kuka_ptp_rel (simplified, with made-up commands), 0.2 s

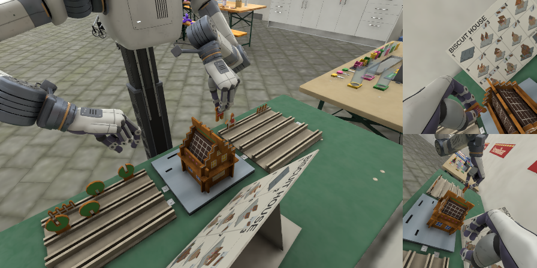R joints 56 75 -70 101 127 -52 -71, 477 -288 275, 6 22 -97, 25 94 22, 22, tips 15 28 125, 23 65 126, 6 65 125, -10 41 66, -21 39 59. L joints 36 12 -51 116 7 -106 54, 490 12 272, 1 -1 -100, -100 0 -1, 2, tips 15 -37 124, 23 -54 125, 7 -53 125, -10 -43 56, -22 -42 51. Torso joints 840. Base. Camera 914 -356 618, -64 44 -63, 59 81 -4

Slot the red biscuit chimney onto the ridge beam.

R: PTP_REL {A1 0.00, A2 0.10, A3 0.03, A4 0.08, A5 0.06, A6 -0.01, A7 -0.03}
R: GRIP(21.8)
L: PTP_REL {A1 8.14, A2 -2.37, A3 -5.61, A4 -6.10, A5 4.92, A6 0.54, A7 6.08}
L: GRIP(0.0)
